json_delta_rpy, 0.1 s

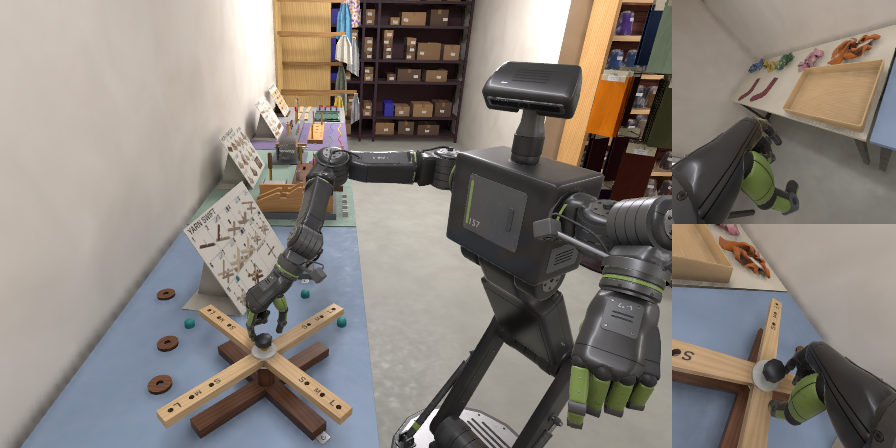R 618 -136 143, 1 1 -100, 100 0 1, 27, tips 15 18 125, 14 77 126, 6 43 74, -10 40 66, -21 39 59. L 441 436 374, 0 0 -100, -90 -43 0, 38, tips 15 -11 114, 15 -83 115, 6 -43 74, -10 -40 66, -21 -39 59. Base. Camera 879 616 772, -46 -79 -42, -87 50 1

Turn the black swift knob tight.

{"right": {"position": {"x": 11.9, "y": 2.1, "z": 0.5}, "rotation": {"roll": 0.0, "pitch": 0.0, "yaw": 0.5}, "grip": 0.24}, "left": {"position": {"x": 0.1, "y": 0.3, "z": -0.2}, "grip": 0.40}, "base": {"forward": -0.3, "left": -0.3, "turn_left": 0.0}}
